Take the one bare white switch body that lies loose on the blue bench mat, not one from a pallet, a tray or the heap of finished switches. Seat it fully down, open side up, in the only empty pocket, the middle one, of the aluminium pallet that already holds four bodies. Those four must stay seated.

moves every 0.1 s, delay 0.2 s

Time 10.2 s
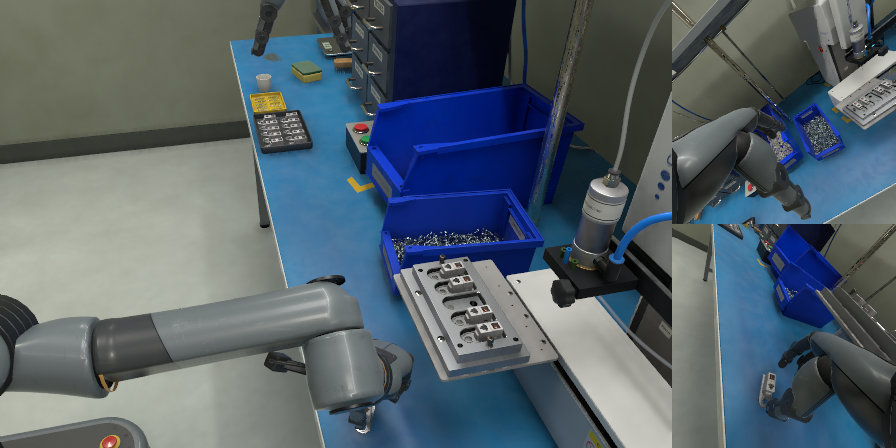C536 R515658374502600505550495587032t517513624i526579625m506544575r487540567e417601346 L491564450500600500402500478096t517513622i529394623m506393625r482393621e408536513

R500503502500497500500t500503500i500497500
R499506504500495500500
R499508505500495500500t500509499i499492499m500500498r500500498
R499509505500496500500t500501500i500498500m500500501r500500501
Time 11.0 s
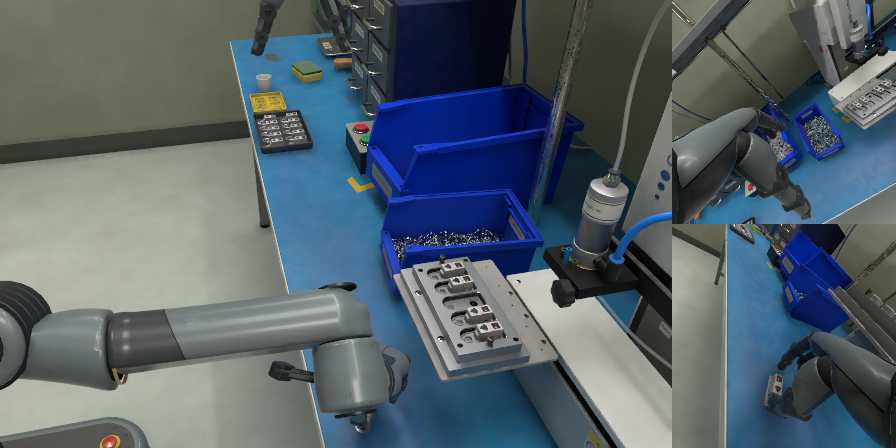C536 R515663376501600505543495590027t517517624i526576625m506544575r487540567e420600349 L491564450500600500402500478096t517513622i529394623m506393625r482393621e409536513

hold
R500502499
R500503498500501500500
R500502499
hold
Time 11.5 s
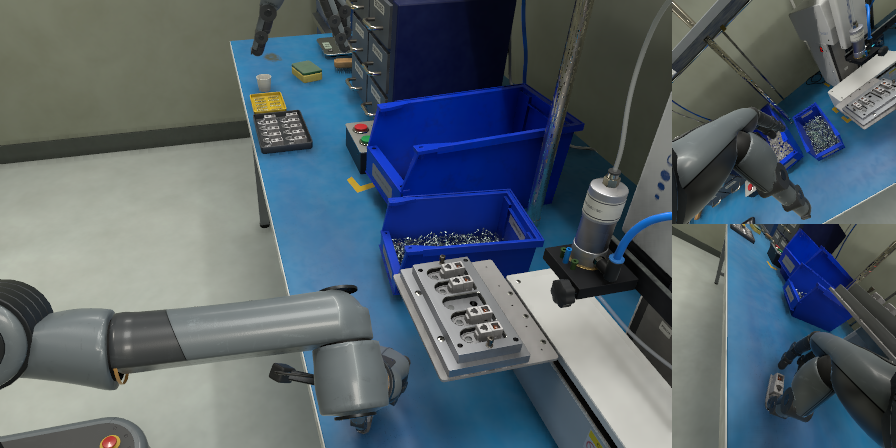C536 R515663376501600505544495590027t517517623i526576625m506544575r487540567e420599349 L491564450500600500402500478096t517513622i529394623m506393625r482393621e409536513

hold
Rt500505500i500495500
hold
Ri500495500
Rt500504500i500495500
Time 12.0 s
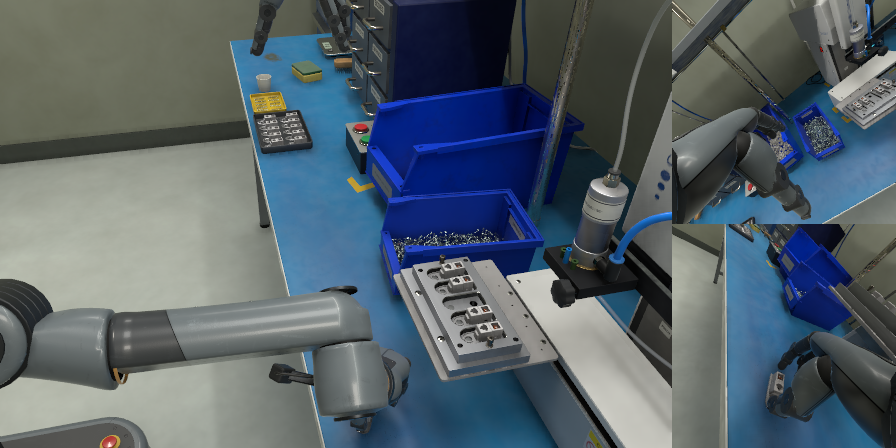C536 R515663376501600505544495590023t517519623i526573625m506544575r487540567e420599349 L490564450500600500402500478096t517513622i529394623m506393625r482393621e409536513

Rt500504500i500495500
Ri500495500
Rt500504500i500495500
Rt500499500i500498500
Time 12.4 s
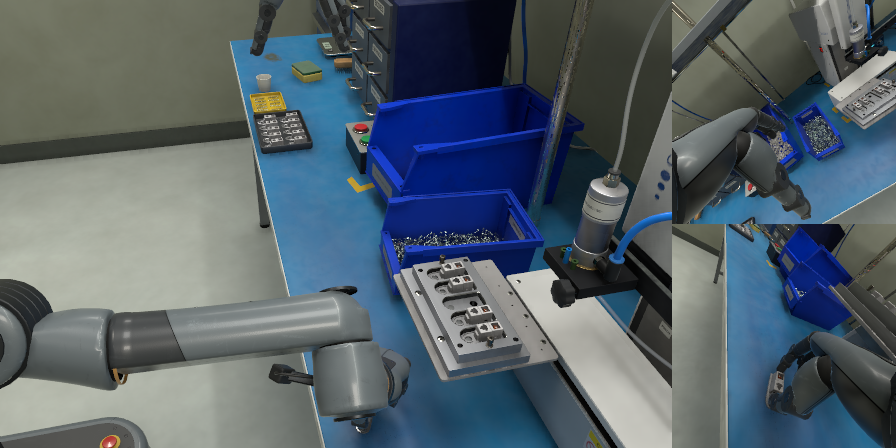C536 R515663376501600505544495590017t517522624i525566625m506544575r487540567e420599349 L490564450500600500402500478096t517513622i529394623m506393625r482393621e409536513

Rt500506499i500495498m500500499r500500499
R500503500t500512498i499490497m500500497r500500497
R499501500t501517496i499486495
R497497500m500500497r500500497
R494488499501502500500i499485495m500500497r500500497
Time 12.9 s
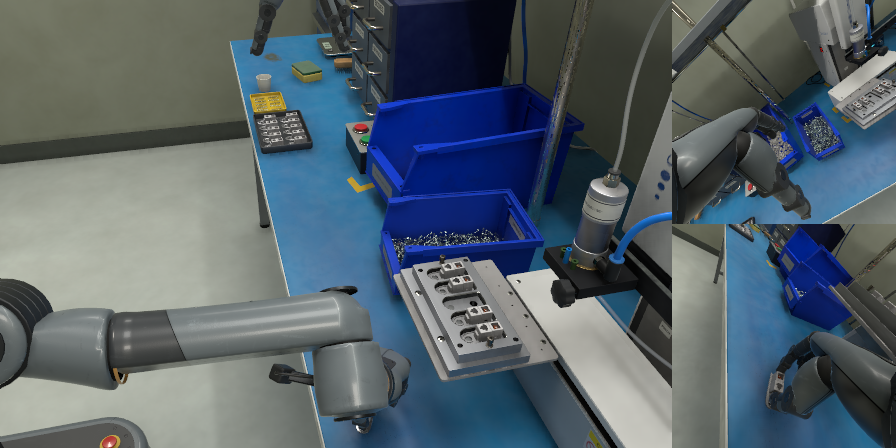C536 R515663376501600505544495590015t516523623i525565624m506544573r487540564e420600349 L490564450500600500402500478096t517513622i529394623m506393625r482393621e408536513

R488476498500504499500t503514497m500500497r500500497
R487462500499510498500i499486496m500500497r500500497
R489450502499517498500t504514497m500500497r500500497
R498443505498524497500
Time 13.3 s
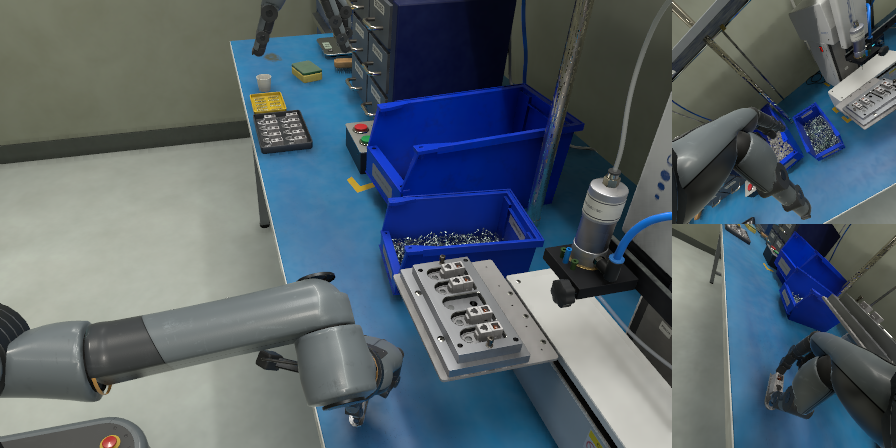C536 R511650376504600503554495584013t515525623i525564624m506544569r487540561e412605343 L491564450499600500402499478096t517513622i529394623m506393625r482393621e409536513

R509442508496530496500m500500497r500501497
R520443512495535496500e509500517
R528446513494537496500m500500497e522494528
R537456515494536496500m500501498r500501499e534485534
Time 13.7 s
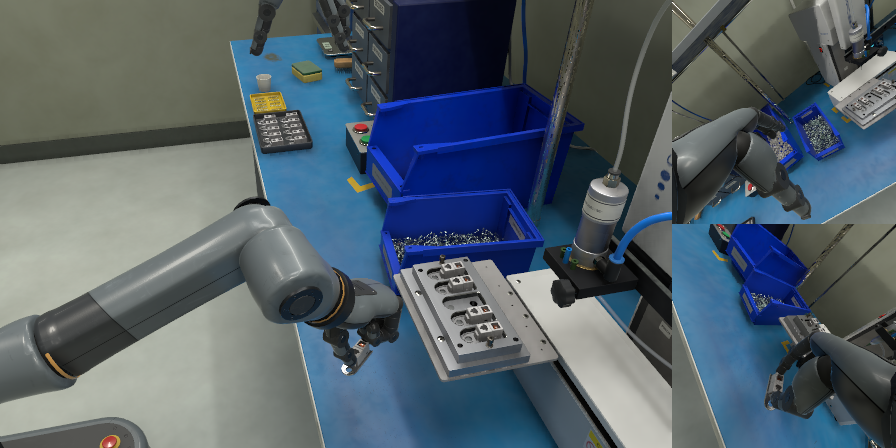C536 R514628378509600496582495557013t516525623i525564624m506544566r487541558e408607344 L490564450500600500402500478096t517513622i529394623m506393625r482393621e409536513

R545469517494534497500
R549482517494527498500
R550493515495519498500
R544503512496512498500
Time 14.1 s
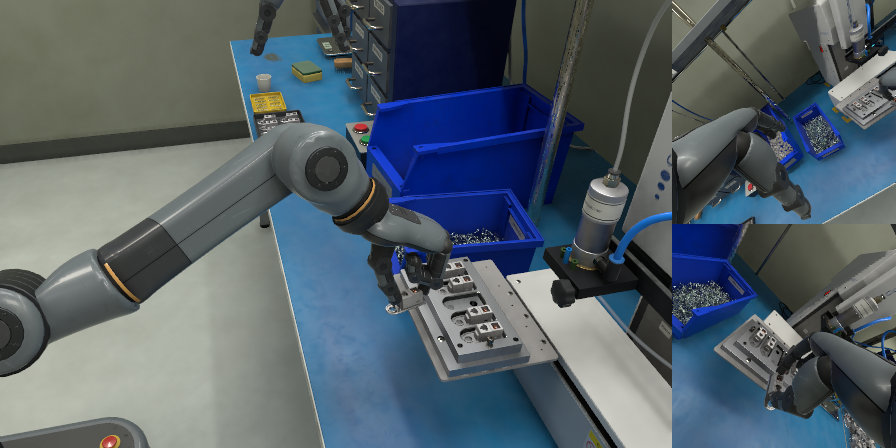C536 R532614384507598484599494512013t516525623i525564624m506545564r487542557e424597360 L491564450500600500402500478096t517513622i529394623m506393625r482393621e408536513

R533511509
R520512504
R510509502
R504505501
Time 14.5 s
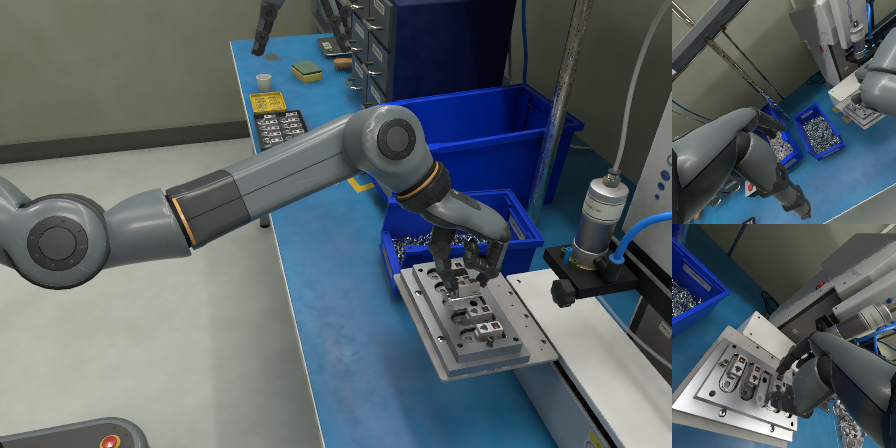C536 R547618388506598480600494501013t516525623i525564624m506545564r487542557e434585370 L491564450500600500402500478096t517513622i529394623m506393625r482393621e408536513

R501503500
hold
hold
hold
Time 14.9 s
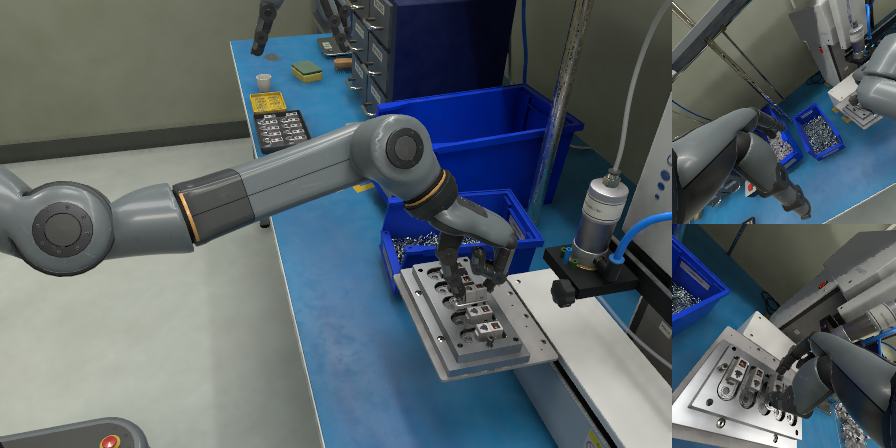C536 R548619388507598480600493502013t516525623i525564624m506545564r487542557e434584371 L491564450500600500402500478096t517513622i529394623m506393625r482393621e409536513

hold
R498499501501501501500
R497500502501501503500t505514497m500500499r500501500
R498501502
R500503501
R500503502
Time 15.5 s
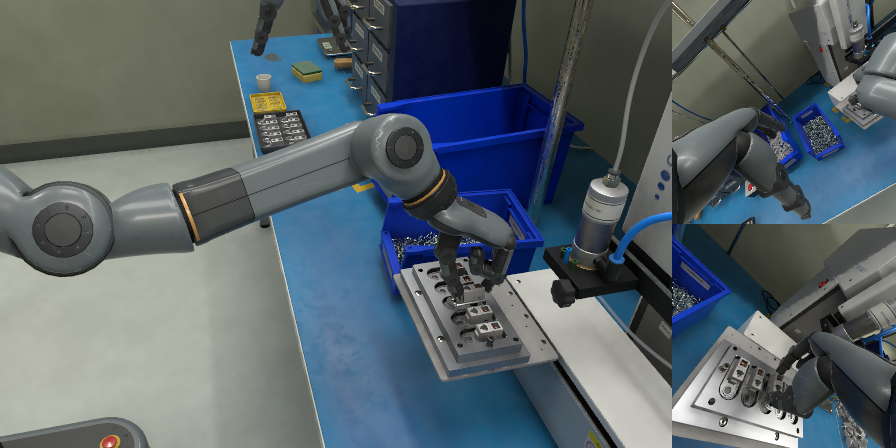C536 R547619388504598481600496501013t517525623i525564624m506545563r486543557e435584372 L491564450500600500402500478096t517513622i529394623m506393625r482393621e408536513

R499502502501500500500
R500502500505500501500
R500502497510500503500
R501502495513500503500t502515496
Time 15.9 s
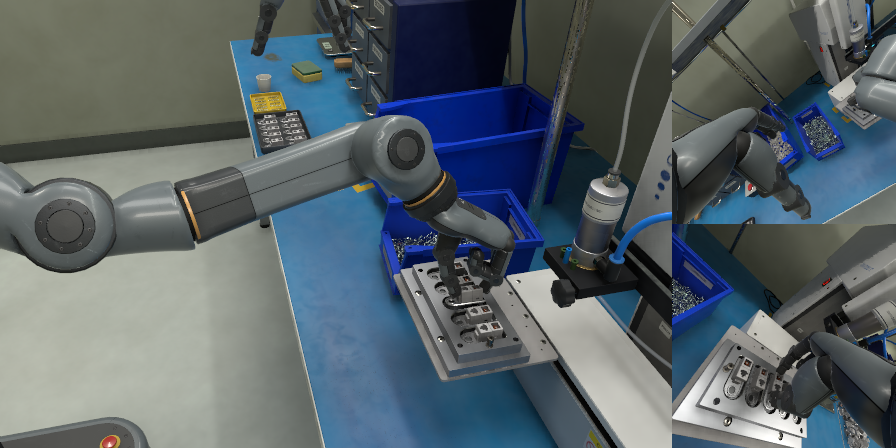C536 R547620389504598483600496501014t518525623i525564624m506545563r486543557e435584372 L491564450500600500402500478096t517513622i529394623m506393625r482393621e408536513

R501503494513500503500
R501502496509500502500
hold
hold
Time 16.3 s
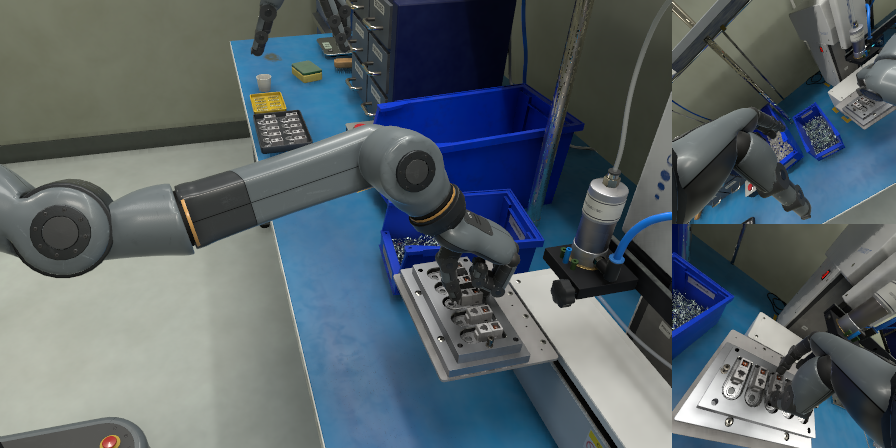C536 R547622388500600500600500500013t517525623i525564625m506545563r486543557e435583370 L491564450500600500402500478096t517513622i529394623m506393625r482393621e408536513

hold
R499501500t501507499i499493498
Rt500499500i500499500
Ri500501500
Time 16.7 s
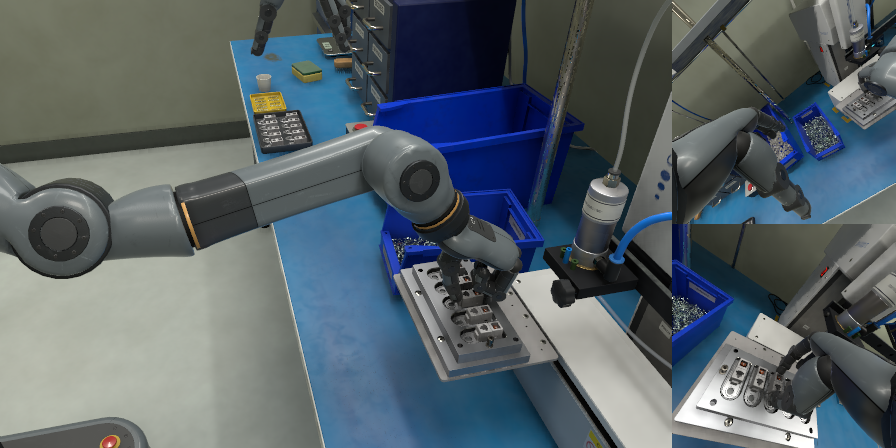C536 R547622388500600502600500501013t517525623i525564625m506545563r486543557e435583370 L491564450500600500402500478096t517513622i529394623m506393625r482393621e408536513

R500501500t500499500i500502500
Rt500499500i500503500
Rt500498500i500503500
R500498500t501492500i501511500m500499504r500499504
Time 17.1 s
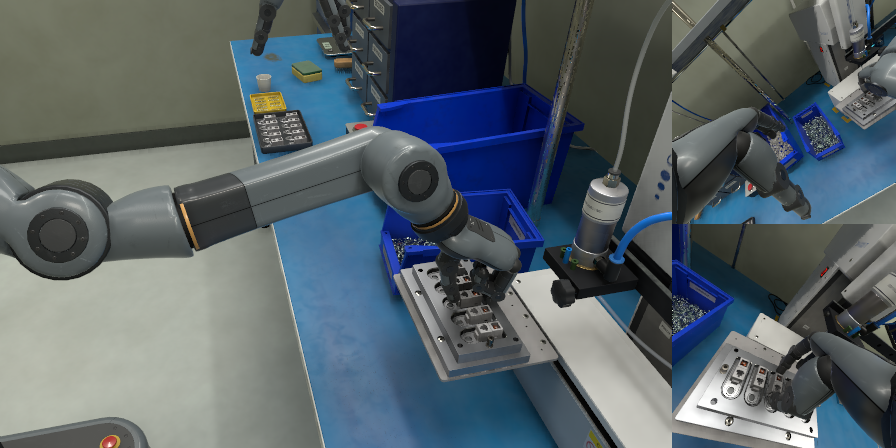C536 R547622388500600502600500500016t517523623i525566625m506545563r486543557e435583370 L491564450500600500402500478096t517513622i529394623m506393625r482393621e408536513

R500494500t500493500i501513500m500498507r500499505
R497486499t500496500i501509500m500499508r500499505
R492479498i500502500m500500507r500499505
R481475496i500498500m500501505r500499505
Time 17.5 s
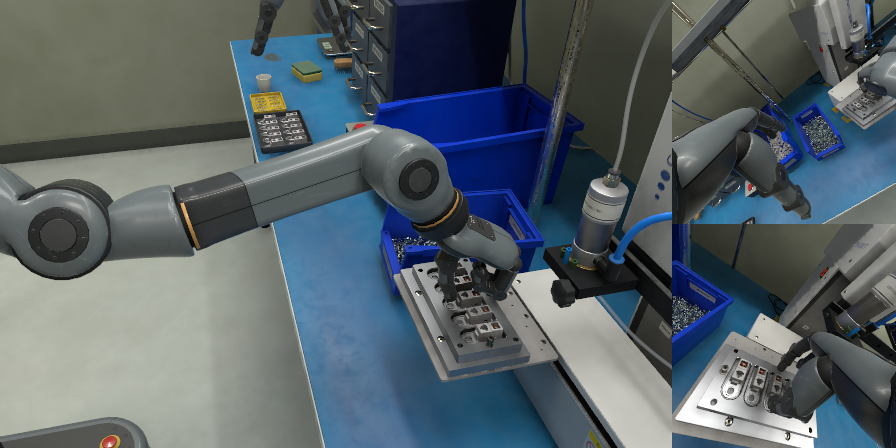C536 R547620388500600502600500500027t517516623i526577625m506543568r487542561e435583369 L491564450500600500402500478096t517513622i529394623m506393625r482393621e409536513

R471471493r500499504
R465470491m500500502
R464472491
R471479493
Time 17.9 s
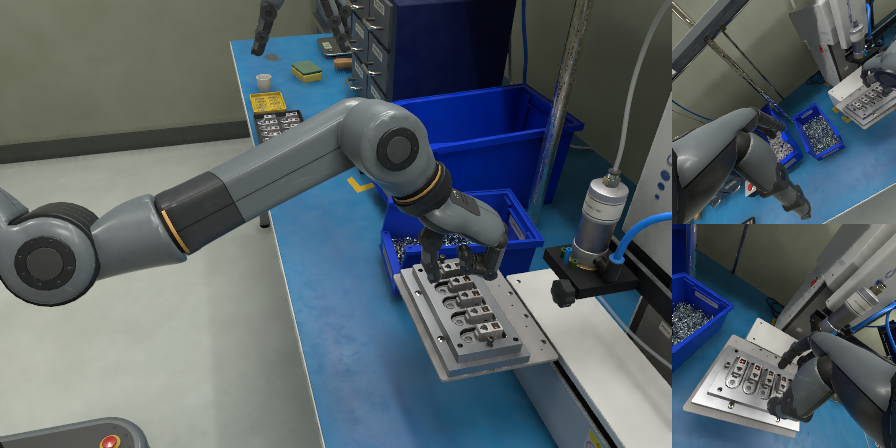C536 R538609386501600502600499500027t517516623i526576625m506544574r487541566e429592363 L491564450499600500402499478096t517513622i529394623m506393625r482393621e408536513

R481486496
R491493499
hold
hold
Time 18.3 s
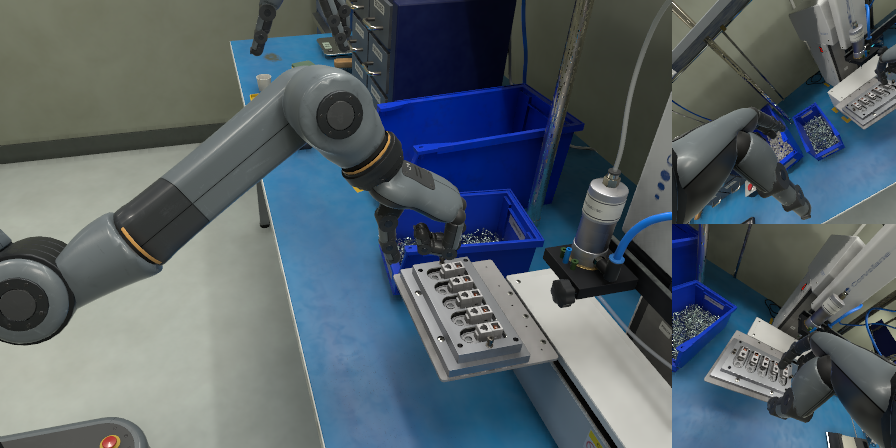C536 R526601383501600502600499500027t517516623i526576625m506544575r487541566e426596360 L491564450500600500402500478096t517513622i529394623m506393625r482393621e409536513

hold
hold
hold
hold
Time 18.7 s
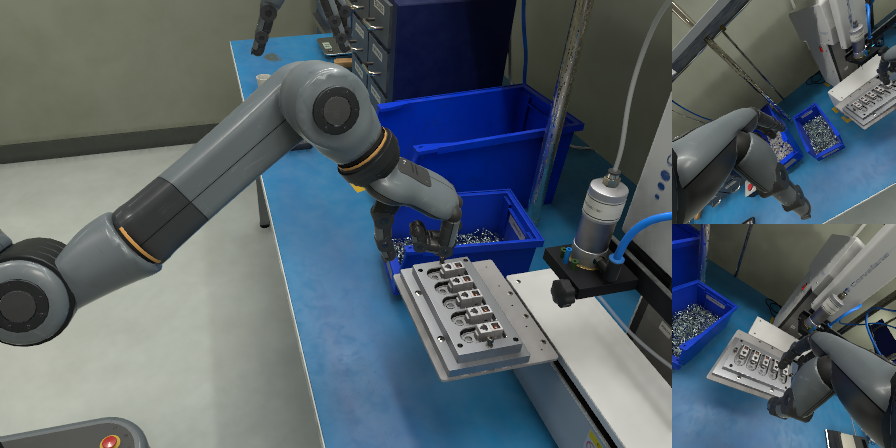C536 R526601383500600502600500500027t517516623i526576625m506544575r487541566e426596361 L491564450500600500402500478096t517513622i529394623m506393625r482393621e408536513

hold
hold
hold
hold
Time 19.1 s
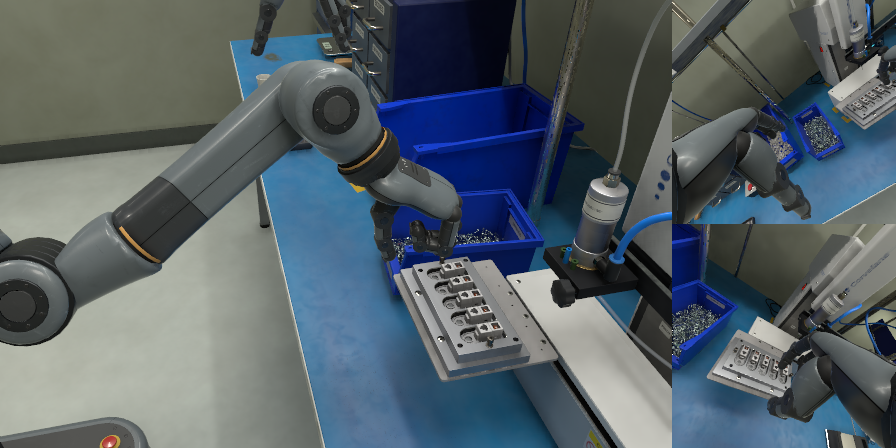C536 R526601383500600502600500500027t517516623i526576625m506544575r487541566e426596361 L491564450500600500402500478096t517513622i529394623m506393625r482393621e408536513

hold
hold
hold
hold
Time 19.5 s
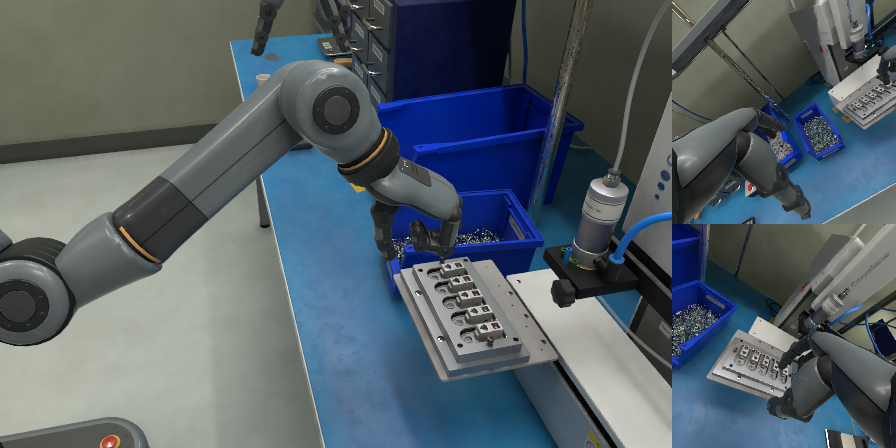C536 R526601383500600502600500500027t517516623i526576625m506544575r487541566e426596361 L491564450500600500402500478096t517513622i529394623m506393625r482393621e408536513

done
